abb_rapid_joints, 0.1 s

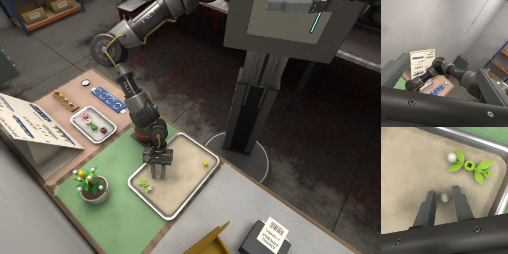R joints 57 48 -113 94 -13 -35 -75, 499 -327 21, 46 8 -88, 17 -99 0, 28. L joints 95 23 -51 144 -47 -25 -33, 326 -76 693, 14 -99 -7, -95 -16 27, 110. Torso joints 907. Camera 827 -96 865, -57 -16 -80, -28 96 0
T_ROB_R: MoveAbsJ [57.4,48.0,-112.5,93.8,-13.3,-34.9,-74.9], vmax, fine, tool0;
T_ROB_R: g_MoveTo 28.0;
T_ROB_L: MoveAbsJ [95.0,22.6,-51.4,143.8,-47.1,-24.6,-33.0], vmax, fine, tool0;
T_ROB_L: g_MoveTo 110.0;
Set_torso [906.9];

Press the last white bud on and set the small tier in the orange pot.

T_ROB_R: MoveAbsJ [57.3,48.0,-112.5,93.8,-13.3,-34.9,-74.9], vmax, fine, tool0;
T_ROB_R: g_MoveTo 0.0;
